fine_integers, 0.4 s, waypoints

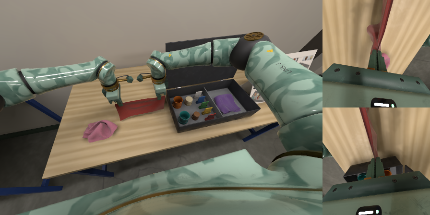R 506 -99 146, 0 -1 -100, 100 -2 0, 2. L 511 111 147, 0 0 -100, -100 2 0, 2. Base. Head -14 55. Camera 122 -17 605, 56 -14 -82, -24 -97 0
50555,-9940,14585,22429,21880,-65,237,51095,11136,14672,21960,-22439,-28,202,0,0,0,-2418,9607

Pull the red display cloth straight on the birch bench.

50555,-9964,14565,22419,21873,-74,0,51099,11152,14659,21964,-22453,-38,0,17,-5,-1,-2416,9607
